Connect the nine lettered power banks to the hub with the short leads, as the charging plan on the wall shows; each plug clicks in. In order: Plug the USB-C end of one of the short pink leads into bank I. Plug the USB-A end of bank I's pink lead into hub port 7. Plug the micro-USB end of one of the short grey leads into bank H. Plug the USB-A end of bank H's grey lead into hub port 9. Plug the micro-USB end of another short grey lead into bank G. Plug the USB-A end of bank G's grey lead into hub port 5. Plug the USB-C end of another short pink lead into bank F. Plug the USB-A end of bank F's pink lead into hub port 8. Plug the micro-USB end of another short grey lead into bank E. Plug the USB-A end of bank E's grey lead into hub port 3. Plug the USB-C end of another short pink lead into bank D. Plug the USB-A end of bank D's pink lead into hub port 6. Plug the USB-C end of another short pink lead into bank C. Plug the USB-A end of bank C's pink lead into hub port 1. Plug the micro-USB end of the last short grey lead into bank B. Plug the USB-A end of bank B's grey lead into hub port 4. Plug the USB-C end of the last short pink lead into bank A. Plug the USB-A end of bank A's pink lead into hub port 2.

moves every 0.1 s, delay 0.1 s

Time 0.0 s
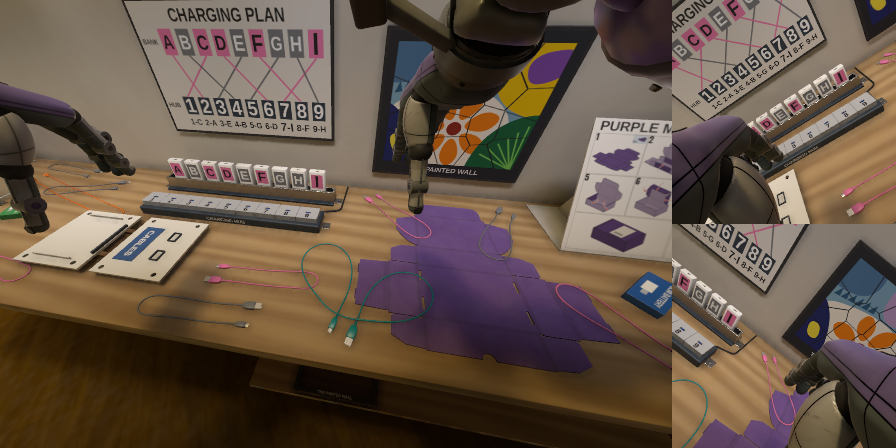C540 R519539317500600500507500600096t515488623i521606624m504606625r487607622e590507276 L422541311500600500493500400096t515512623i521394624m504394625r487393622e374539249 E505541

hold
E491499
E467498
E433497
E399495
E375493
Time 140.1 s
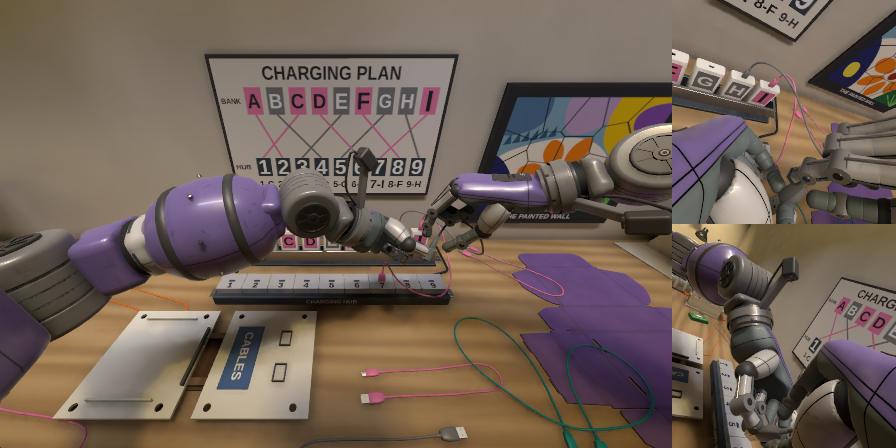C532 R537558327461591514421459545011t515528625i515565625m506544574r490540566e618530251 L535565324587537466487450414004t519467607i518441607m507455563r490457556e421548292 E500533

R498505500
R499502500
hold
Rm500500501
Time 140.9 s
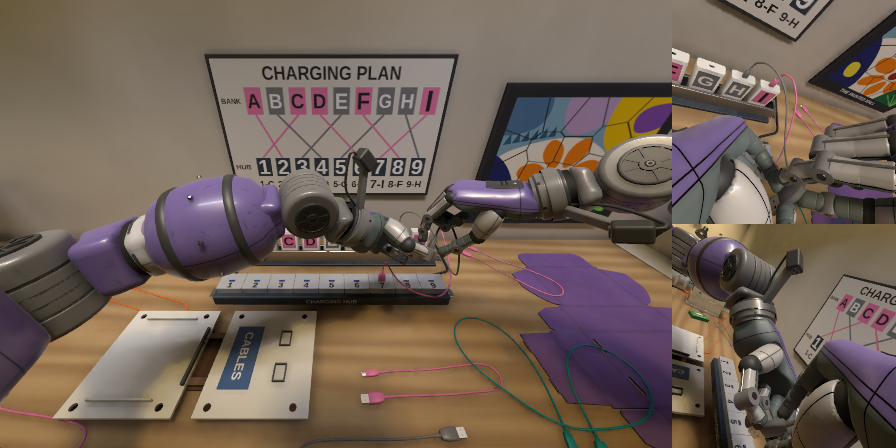C532 R536560327461591514421459545011t515528625i515565625m506544574r490540566e617530251 L535565324587536466487450414004t518467607i518441607m507455563r490457556e421549292 E500533

R497500501499497494500t500501500
R496499501497494489500t500503500i500498500
R496499502498495491500t500505500i500496500
R498499501499498496500t500505500i500496500
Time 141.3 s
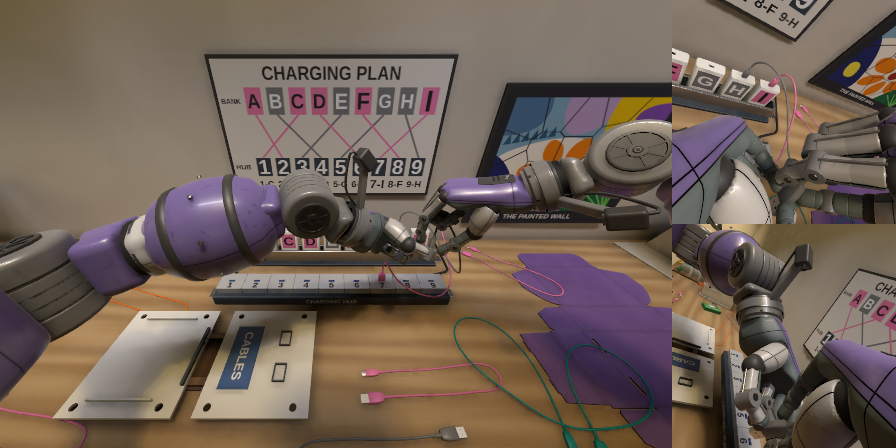C532 R535560327467594511416466542010t515529625i515565625m506544574r490540566e616528254 L535565324587536466487450414004t519467607i518441607m507455563r490457556e421548292 E500533

R500500500t500505500i500495500 Lt499494497
Rt500505500i500495500
Rt500505500i501495500
Rt500505500i501495500
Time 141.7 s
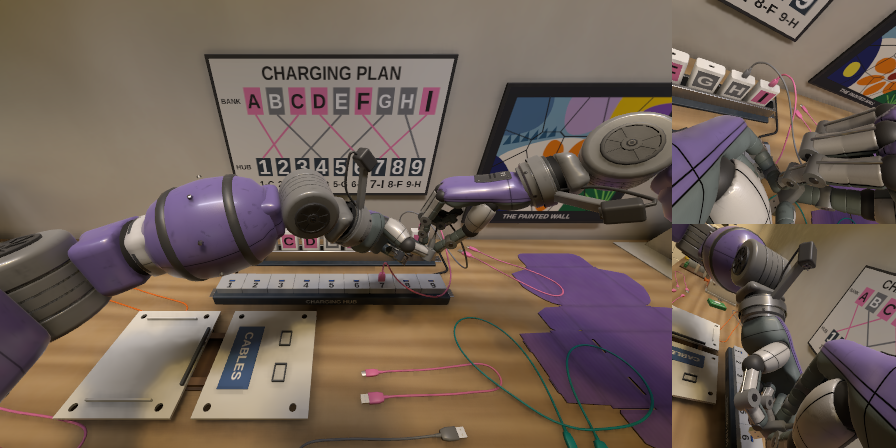C532 R535560327470595510414469541000t515536625i516558626m506544574r490540566e615527256 L535565324587536466487450414004t518467606i518441607m507455563r490457556e421548292 E500533

Rt500500499i501495500
Rt500505499i500496499m500500499
Rt501510497i501491497m500500498r500500498
Rt501514496i502489496m500500497r500500497 Lt500495498i501506496
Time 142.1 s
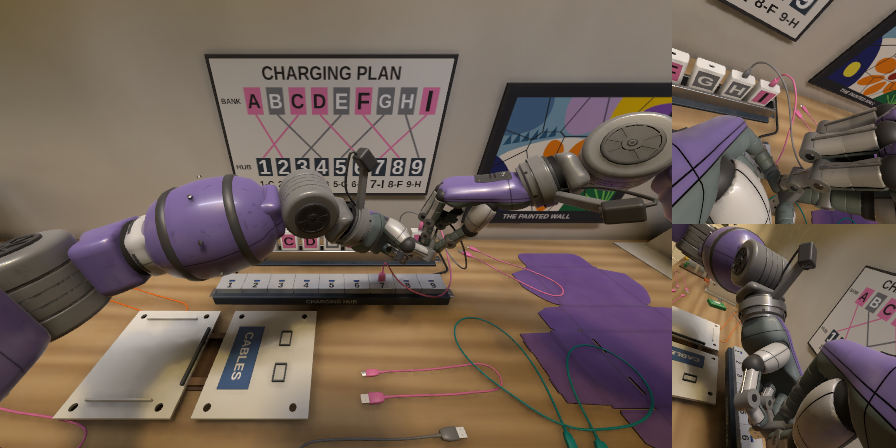C532 R535560327470595510414469541000t515536625i516556626m506544574r490540566e615527256 L535565324587536466487450414004t518467606i518441607m507455563r490457556e421549292 E500533

Rm500500497 Lt500498500i500502499
Rm500500497r500500497 Lt500501500i500499500
Rm500500497r500500497 Lt500502500i500499500
Rm500500497 Lt500502500i500498500
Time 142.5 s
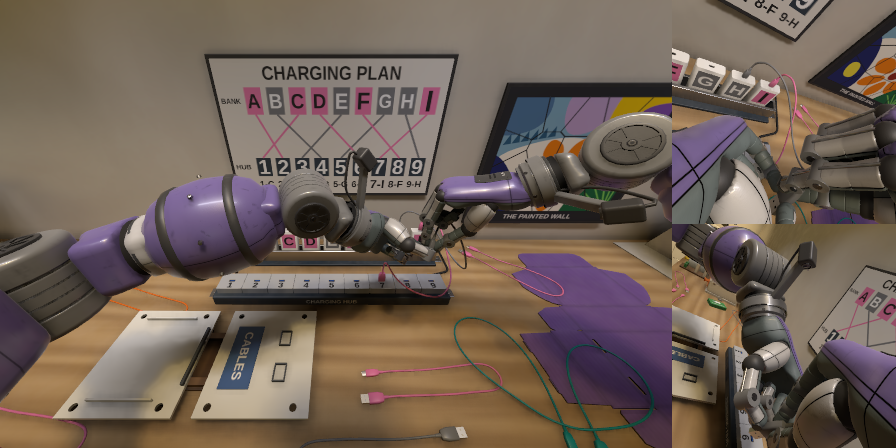C532 R535560327470595510414469541000t515537625i517555626m506544570r490540562e615527256 L535565324587536466487450414005t518468607i518440607m507455563r490457556e421548292 E500533

Rm500500497r500500497 Lt500503501i500498500
Lt500506500i499493500m500500502r500501502
Rm500500497r500501497 Lt500505501m500501506r500501505
Lt499503499m500502507r500503506
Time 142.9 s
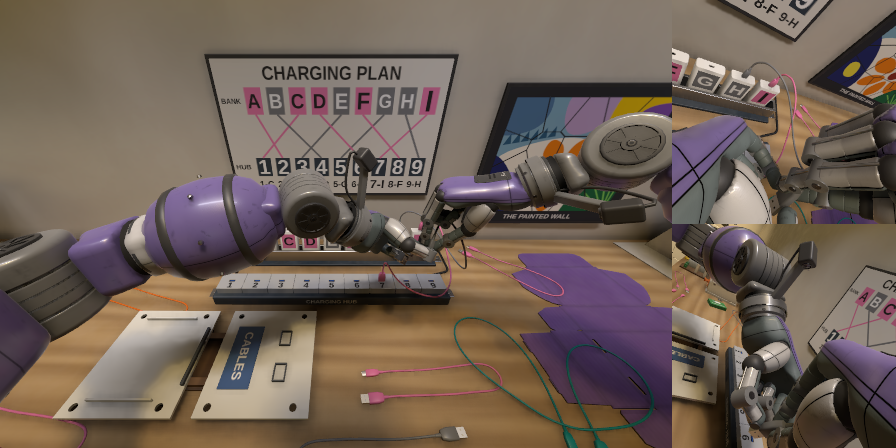C532 R535560327470595510414469541000t515538625i517555626m506544567r490540559e615527256 L535565324587536466487450414010t518471607i518437607m507455563r490457556e421548292 E500533

Lm500501507r500502506
Rm500501497r500501499 L499500500m500500505r500501505
L495502500m499499504r500500504
L490503500
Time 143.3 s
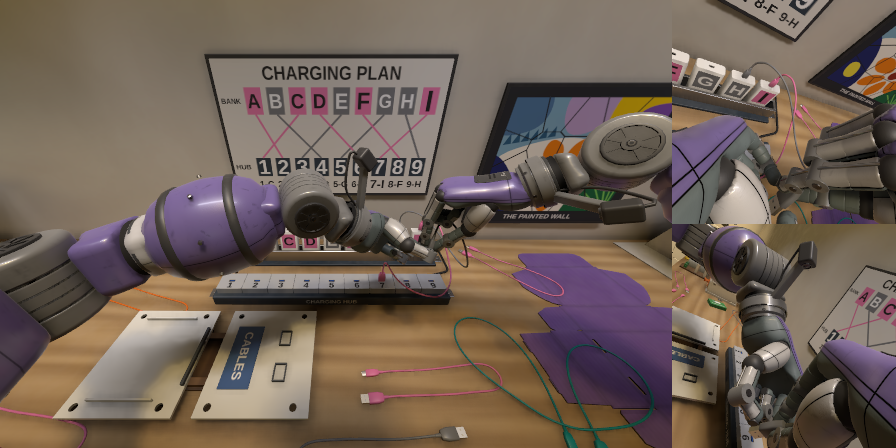C532 R535560327470595510414469541000t515538625i517555626m506545564r490542557e615527256 L535565324587536466487450414015t517474606i517432607m507457572r490460564e421548292 E500533

Rr500501499 L481502502
R501499500 L472499504m500500501
R506497500 L464493508501501501500
R512494500 L459488509503503503500
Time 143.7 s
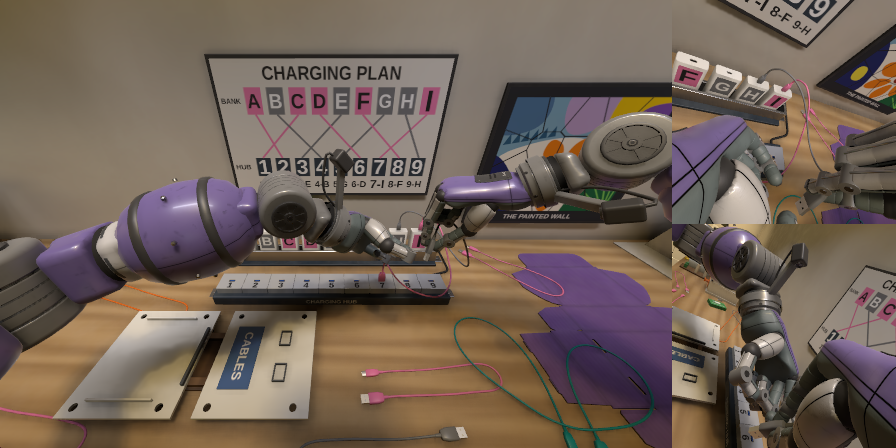C532 R536559327470595510414469541000t515538625i517555626m506545563r490543556e615527256 L526565325587537466487450414015t517474606i517432607m506456574r490460566e415549290 E500533

R517493501501503498500 L457486505508508507500
R519493504501508495500 L455486499513512511500
R514498507502515491500 L455487494516515514500e478481487
R507503510503520488500 L456489492517516515500e479482486
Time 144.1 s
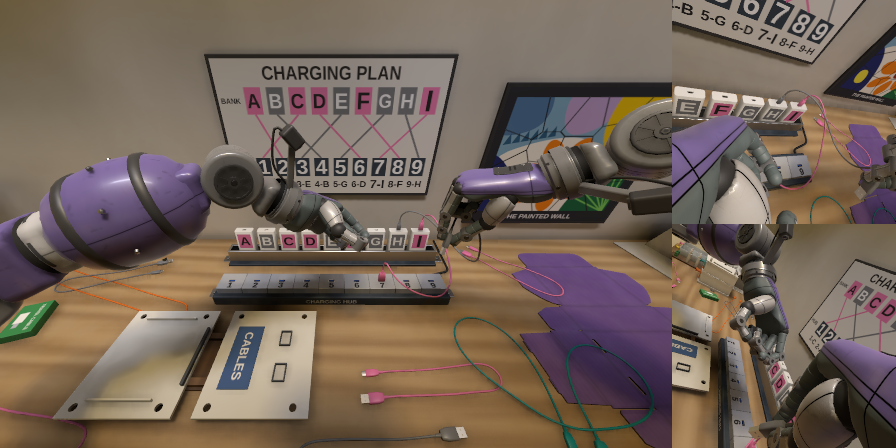C532 R542557328476596513416473548000t515538625i517555626m506545563r490543556e616527253 L508560326577551462482461410015t517474606i517432607m506457574r490460566e404546284 E500533

R503506512503523487500 L456489492517517515500e480484485
R502506512503523486500 L456489492517517515500e482486485
R502506512504523486500 L456489491518516515500e480487482
R502507513504525485500 L455490490518517516500e481487481
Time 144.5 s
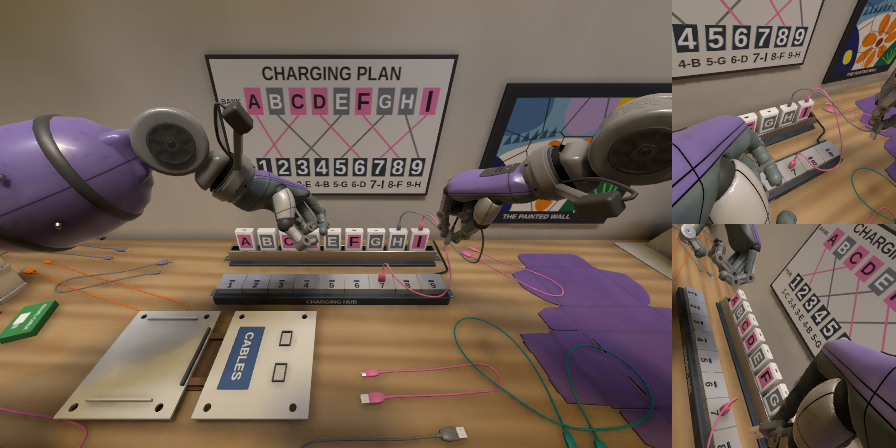C532 R545560333499598521431485571000t515538625i517555626m506545563r490543556e615523253 L489557323555575463467478408015t517474606i517432607m506457574r490460566e396539278 E500533

R501507513504525486500e483488525 L457490490517516515500
R501507514504524486500e479488529 L457490491517516515500
R502509514504524486500 L456491490517516515500
R502507515504524485500 L455489489518517516500
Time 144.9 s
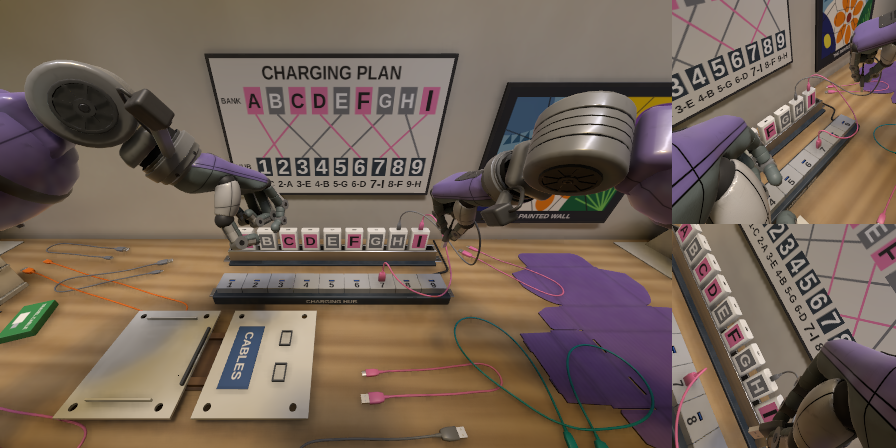C532 R547562339525594521457491590000t515538625i517555626m506545563r490543556e609517262 L470554319530592474450492414015t517474606i517432607m506457574r490460566e388535269 E500533

R502508515504525485500 L455491489518517516500
R502509514504524485500 L458491490517516515500
R502512513503522486500e461493532 L466494492513512512500
R501515511502519488500e465497527 L477496495509508508500
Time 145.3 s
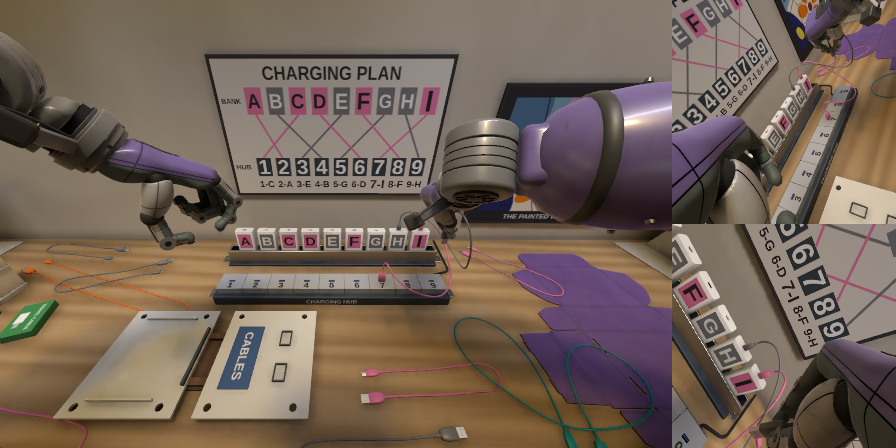C532 R549565344547587515484491598000t515538625i517555626m506545563r490543556e596513276 L453550316508599492435499424015t517474606i517432607m506457574r490460566e381533258 E500533

R501522508502513492500e474505521 L488498497505505504500
R500528503501506496500e487511513
R501532500e495514508 L500500500
R500531500
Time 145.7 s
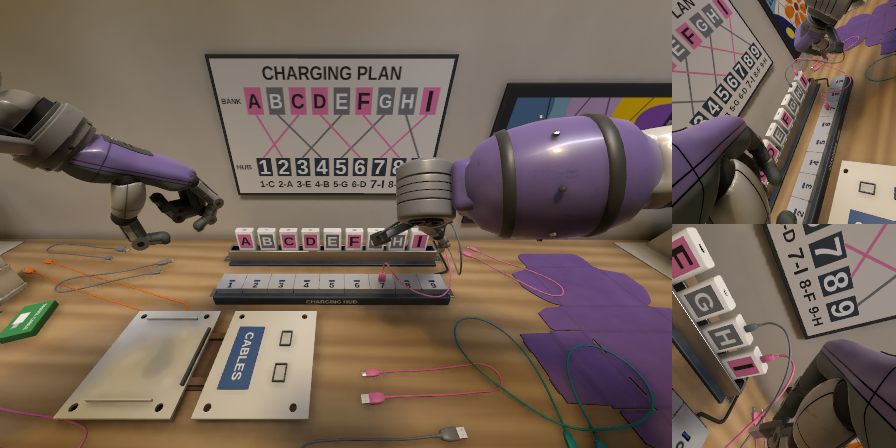C532 R550574347559581507502489599000t515538625i517555626m506545563r490543556e585514285 L446549315500600501429501430015t517474606i517432607m506457574r490460566e378533253 E500533

R500525500
R500518500
R500509500
hold
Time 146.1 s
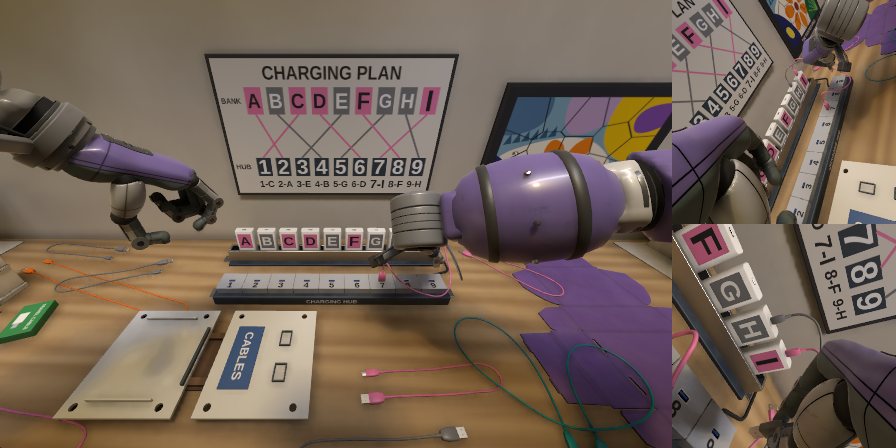C532 R550584347559580507502490599000t515538625i517555626m506545563r490543556e584520287 L446549315500600500429501430015t517474606i517432607m506457574r490460566e378533254 E500533

hold
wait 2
R501504500501500501500
R501508500502501502500
R502514499503502504500
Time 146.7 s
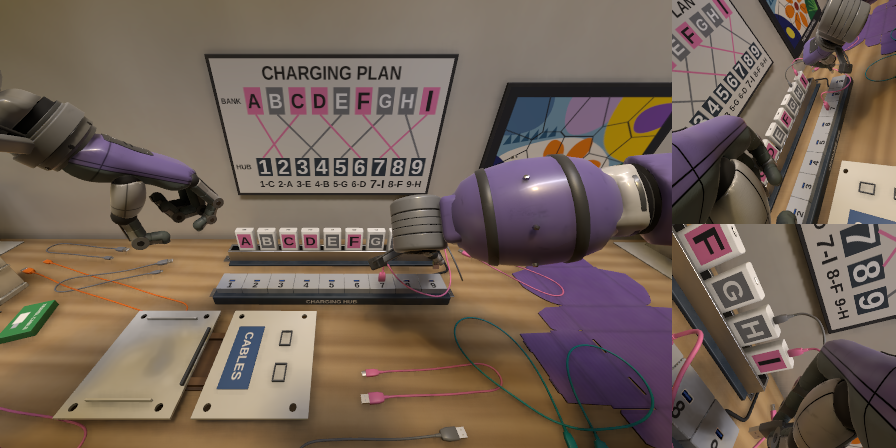C532 R550585347558581508502489599000t515538625i517555626m506545563r490543556e584520287 L446549315500600500429501430015t517474606i517432607m506457574r490460566e378533254 E500533

R502517499504503505500
R502517500503503505500
R501515500502502504500e502506500
R500509500
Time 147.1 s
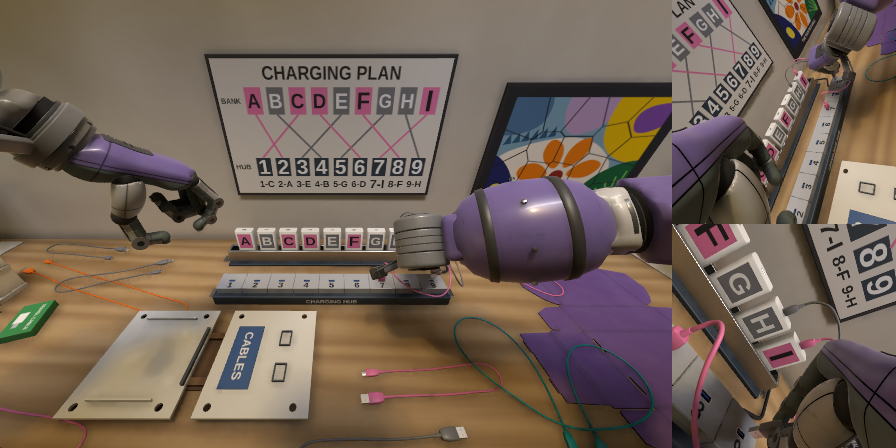C532 R550591347553584509507485599000t515538625i517555626m506545563r490543556e586525287 L446549315500600500429501430015t517474606i517432607m506457574r490460566e378533254 E500533

R500505499501500501500
R500502500
hold
hold
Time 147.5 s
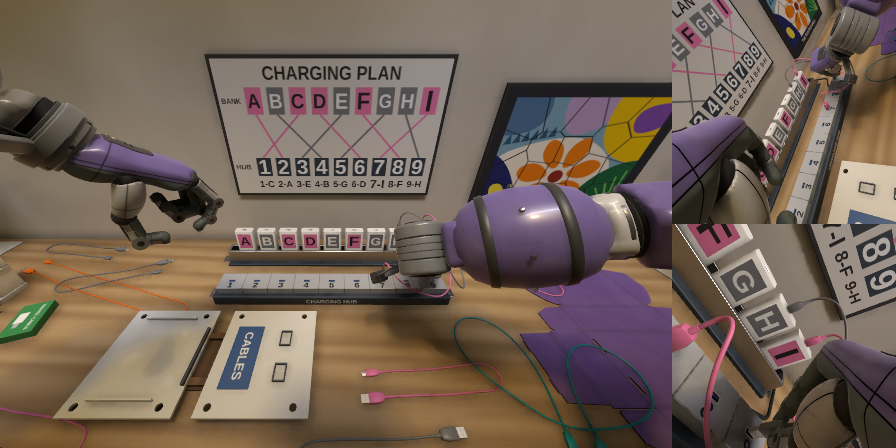C532 R550593347552585510507484598000t515538625i517555626m506545563r490543556e586526287 L446549315500600500429501430015t517474606i517432607m506457574r490460566e378533254 E500533

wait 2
R500501500
R500502500
R500503500
R500502500
R500502500
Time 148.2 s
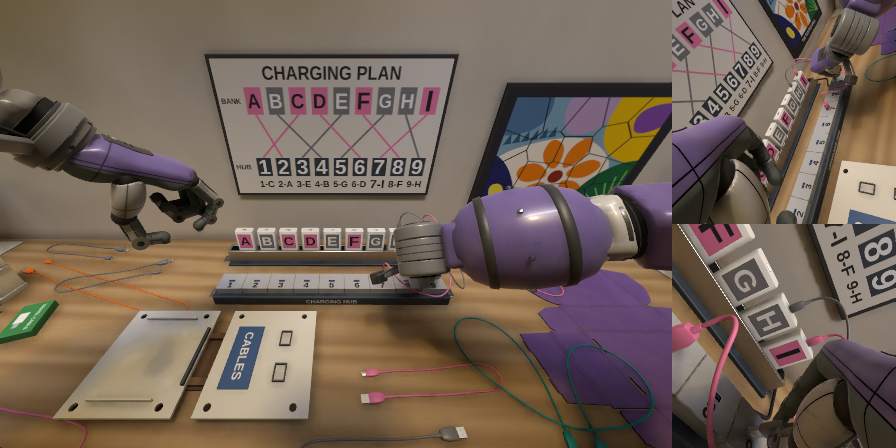C532 R550594347552585510507484598000t515538625i517555626m506545563r490543556e586526287 L446549315500600500429500430015t517474606i517432607m506457574r490460566e378533254 E500533

hold
hold
hold
R501503500500500505500
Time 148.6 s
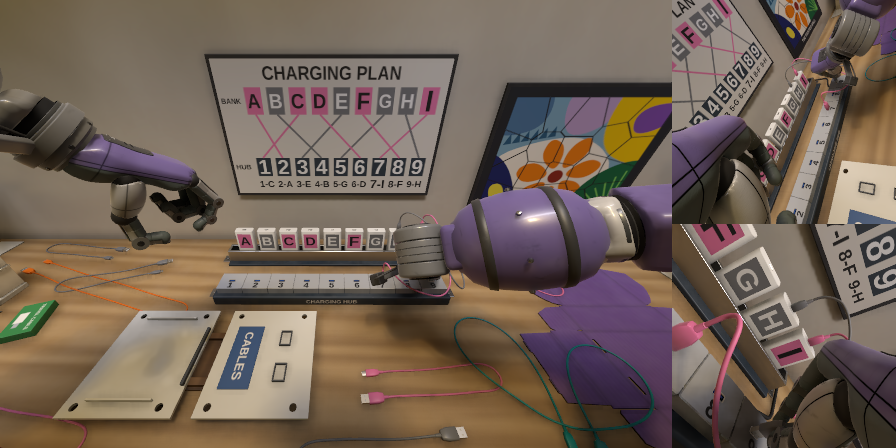C532 R550595347552585510507484598000t515538625i517555626m506545563r490543556e586526287 L446549315500600500429501430015t517474606i517432607m506457574r490460566e378533254 E500533

R501506500500500510500
R502506500500500508500
hold
R500500500500500501500
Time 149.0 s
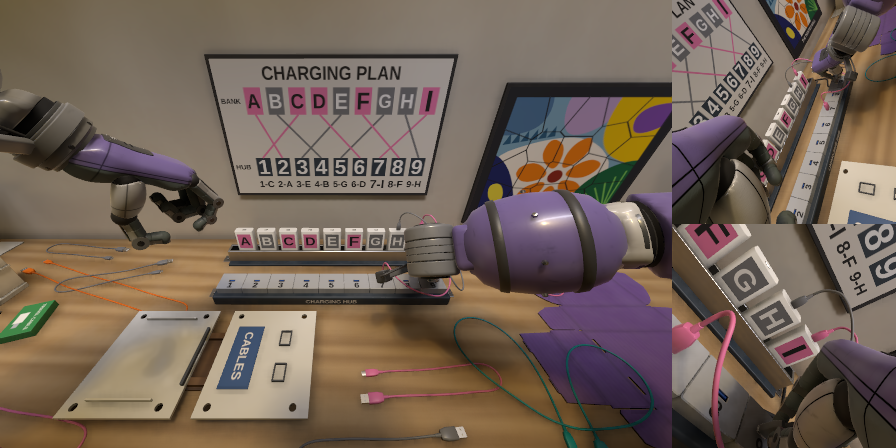C532 R550596347544589510509485598000t515538625i517555626m506545563r490543556e589528285 L446549315500600500429501430015t517474606i517432607m506457574r490460566e378533254 E500533

hold
hold
R500501500t502515495i502486495
R499502500502501500500t503524490i503477489m500500501r500500501
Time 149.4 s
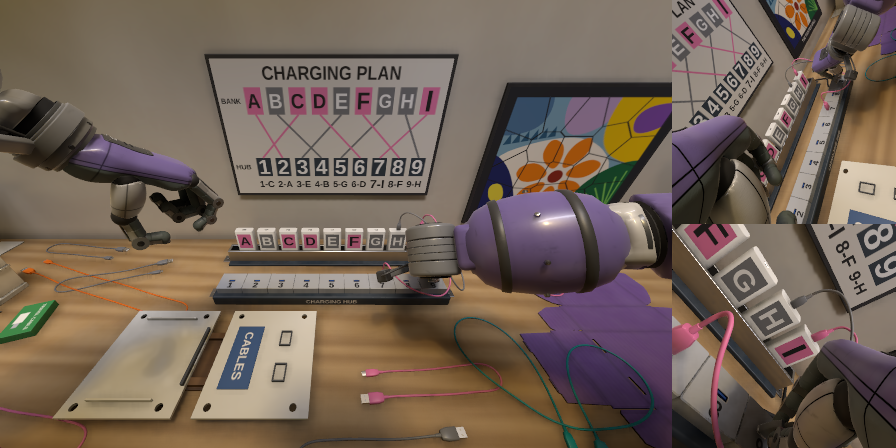C532 R550596347544589510509485598000t514538625i517555626m506545563r490543556e590528285 L446549315500600500429501430015t517474606i517432607m506457574r490460566e378533254 E500533

R499504499504504500500t504532485i505470484
R500507498506508500500
R500509498506509499500
R500510498506510499500t506531485m500500499r500500499
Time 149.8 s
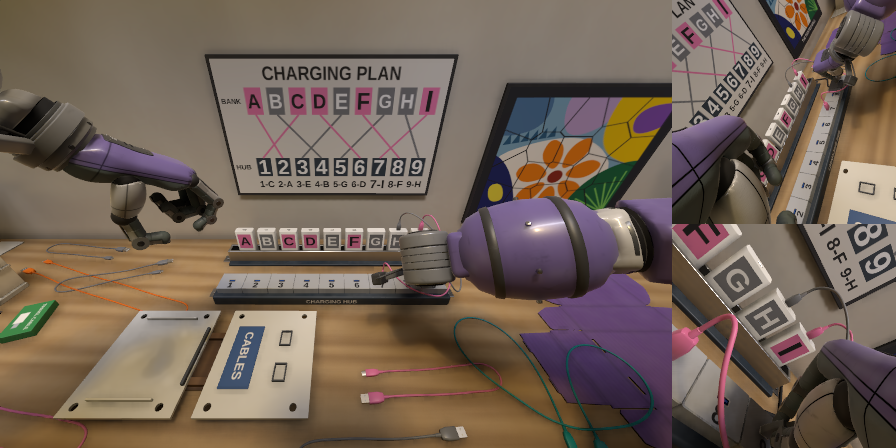C532 R550597347544589512514479597000t513539624i517555626m506545564r490543556e588529286 L446549315500600500429501430015t517474606i517432607m506457574r490460566e378533254 E500533

R500512498505510499500e486507509
R500513498504510499500
R501514498503510499500
R501514498503510499500
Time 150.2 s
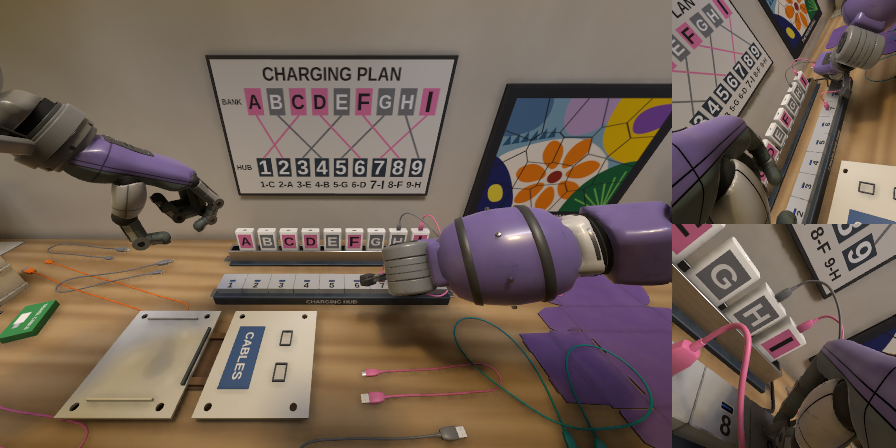C532 R550598347548587514528470591000t509542623i516556626m506545563r490543555e584532290 L446549315500600500429501430015t517474606i517432607m506457574r490460566e379533254 E500533

R502514498503509499500
R502515497502508499500
R503514497500506499500
R503513498499502500500
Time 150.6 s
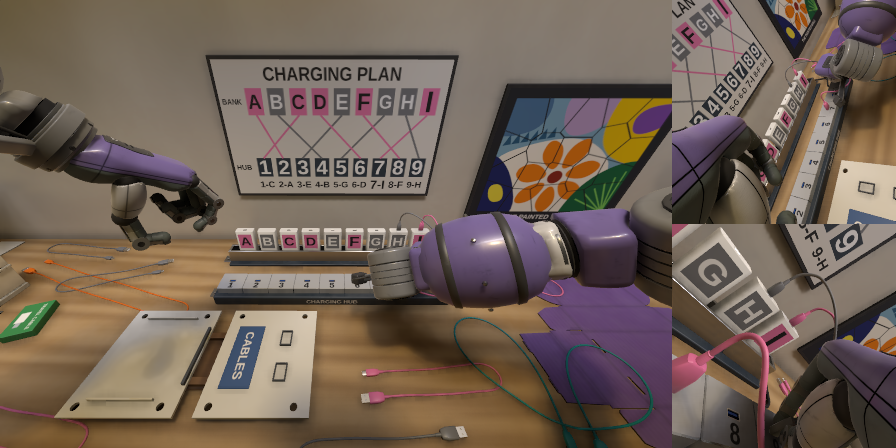C532 R549599347550585514538464585000t506545621i517557626m506545563r490543555e579535292 L446549315500600500429501430015t517474606i517432607m506457574r490460566e379533254 E500533

R504507498495492501500
R504503499492484502500
R504502499493486501500
hold
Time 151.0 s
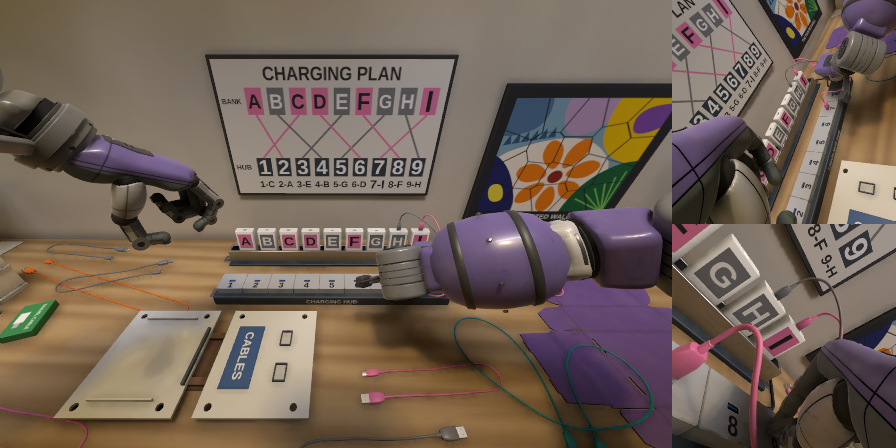C532 R549599346548587515528469591000t507544622i517557626m506545563r490543555e582533290 L446549315500600500429501430015t517474606i517432607m506457574r490460566e378533254 E500533

hold
R501501500497497501500t510523490i505470485
R500499499496494501500t510518492i504475488e506492496
R500498499t509512496i503481492m500500502r500499502
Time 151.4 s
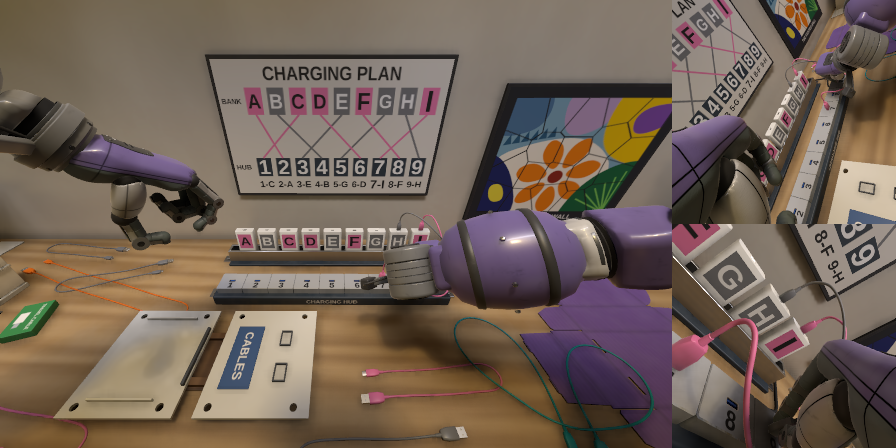C532 R549599346547587515524471592000t507544622i517557626m506545563r490543555e584532289 L446549315500600500429501430015t517474606i517432607m506457574r490460566e379533254 E500533

Rt508499500i501494497m500499504r500499505
Rt506491502i499502499m500497509r500498510
Rt506489502i497503499m500498509r500498509
Rt504490502i497502499m500500509r500499508
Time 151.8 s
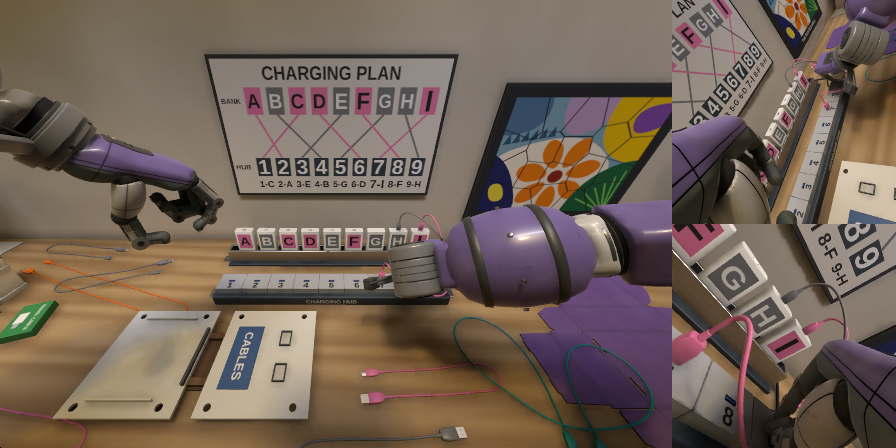C532 R549598346546588515521473594000t513539623i517560626m506543569r490541562e585530288 L446549315500600500429501430015t517474606i517432607m506457574r490460566e378533254 E500533

Rt503492501i498501499m500501505r500500506
Rt502493501m499502505
Rt502491501i499502500
R500500500499499500500t502487501i498506500
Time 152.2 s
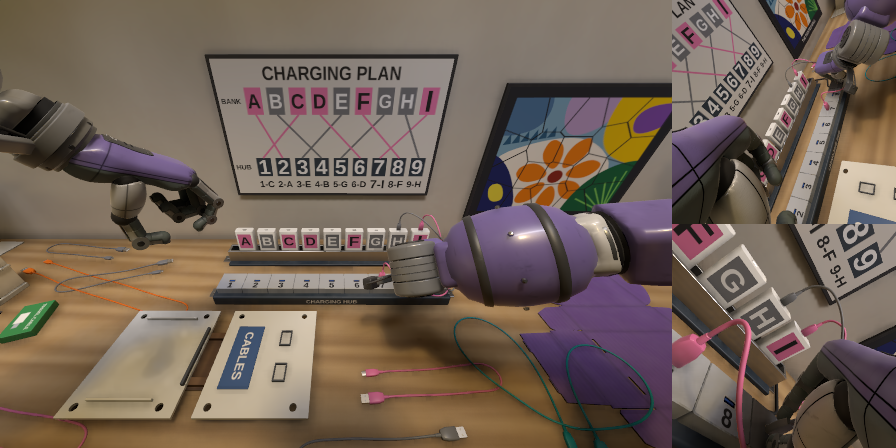C532 R549598346546588515521473594004t515534624i515562625m506543576r490540569e585530288 L446549315500600500429501430015t517474606i517432607m506457574r490460566e378533254 E500533

R498498500498499499500t502487501i499505500r499500499
R497495501496497496500t502488501i500503500
R496492502493495493500t500497500r499500498
R495490502490492490500t499504500m500500499
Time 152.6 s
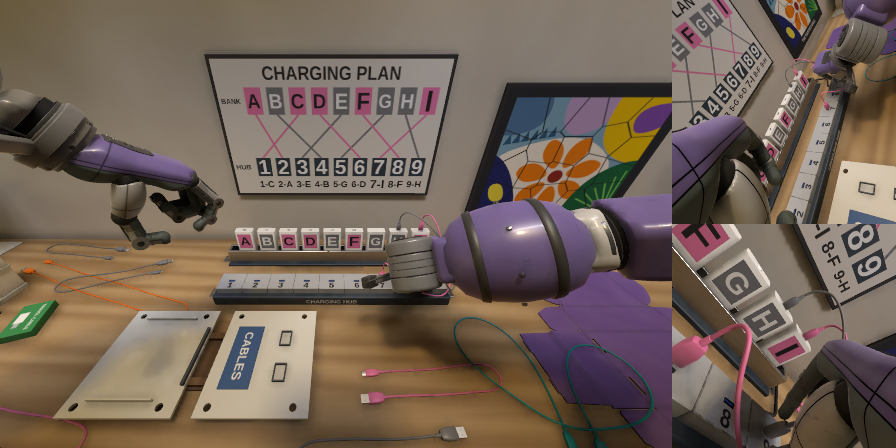C532 R548596346549586513517476596020t517521625i515566625m506544578r489540568e584529288 L446549315500600500429500430015t517474606i517432607m506457574r490460566e378533254 E500533

R495490502489491488500t499507500m500500498r501500498
R496493502491492490500t499505500
R497495502493495493500m500499498
R499497501496497496500
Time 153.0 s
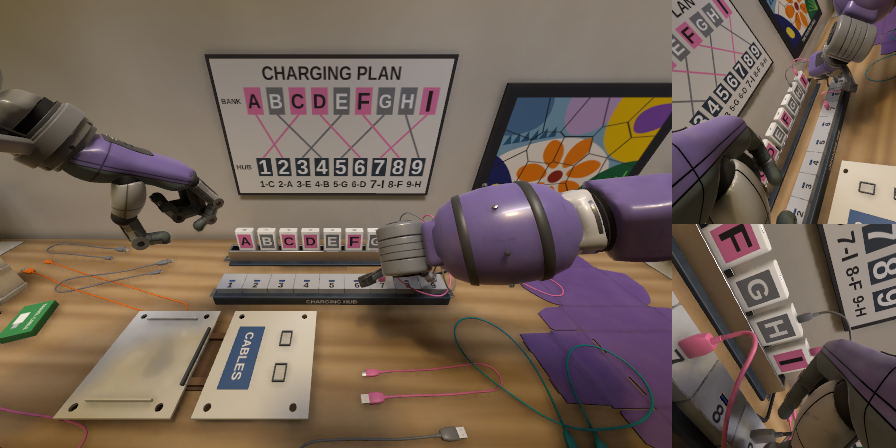C532 R547592346560580508503488599014t515526625i515566625m506545576r490540566e581525290 L446549315500600500429500430015t517474606i517432607m506457574r490460566e378533254 E500533

hold
Rm500499499
hold
R499499500
R498492500
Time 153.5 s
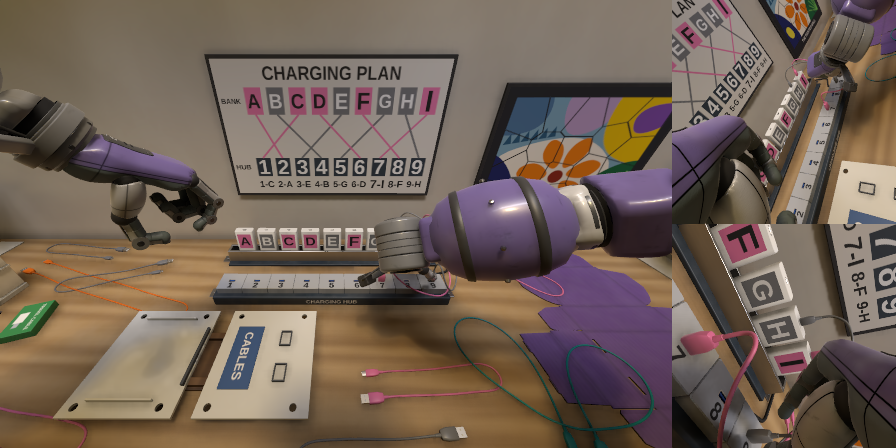C532 R547592347561579507501490599013t515527625i515566625m506543575r490540566e580524290 L446549315500600500429501430015t517474606i517432607m506457574r490460566e378533254 E500533

R497481500e499488498 L501500500500501500500t500498500i500502500
R497463500e500478495 L505501498500505500500m500500499
R498449500e504473491 L511501496500510500500m501500500
R499440500e505469488 L520503493500518500500t500498499i500502499m500500499
